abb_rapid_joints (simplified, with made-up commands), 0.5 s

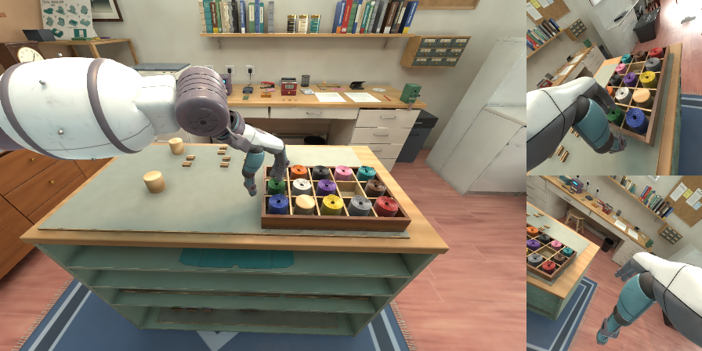R joints 36 80 48 116 88 -103 20, 511 -556 336, 0 0 -100, 100 0 0, 119, tips 21 -14 152, 30 130 154, 6 130 155. L joints 132 49 -90 125 74 -60 39, 650 27 117, 1 -3 -100, -73 69 -2, 65, tips 22 -15 153, 30 -101 155, 6 -101 155. Torso joints 294. Base. Head 4 38. Camera 260 7 437, 79 6 -61, 7 -100 0
T_ROB_R: MoveAbsJ [35.9,80.4,47.8,116.1,87.9,-103.0,19.5], v10, fine, tool0;
T_ROB_R: g_MoveTo 119.0;
T_ROB_R: Set_thumb [21.3,-13.6,151.9];
T_ROB_R: Set_index [29.9,129.6,153.6];
T_ROB_R: Set_middle [5.8,130.3,154.5];
T_ROB_L: MoveAbsJ [132.1,48.7,-90.0,124.6,74.2,-59.6,38.6], v10, fine, tool0;
T_ROB_L: g_MoveTo 65.4;
T_ROB_L: Set_thumb [21.6,-15.0,153.0];
T_ROB_L: Set_index [30.0,-100.7,154.7];
T_ROB_L: Set_middle [5.6,-100.9,154.7];
Set_torso [294.2];
Set_base [0.0,0.0,0.0];
Set_head [4.0,37.6];

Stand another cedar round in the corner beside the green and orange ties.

T_ROB_R: MoveAbsJ [36.0,80.8,47.8,116.0,88.0,-103.0,19.5], v10, fine, tool0;
T_ROB_R: Set_thumb [21.3,-13.5,151.9];
T_ROB_R: Set_index [30.0,129.5,153.6];
T_ROB_L: MoveAbsJ [132.0,62.3,-89.7,122.0,83.0,-57.3,21.3], v300, fine, tool0;
T_ROB_L: g_MoveTo 65.5;
T_ROB_L: Set_thumb [21.8,-14.6,153.0];
T_ROB_L: Set_index [30.0,-100.9,154.7];
T_ROB_L: Set_middle [5.7,-101.0,154.7];
Set_torso [291.8];
Set_base [0.1,0.0,0.0];
Set_head [3.8,37.6];
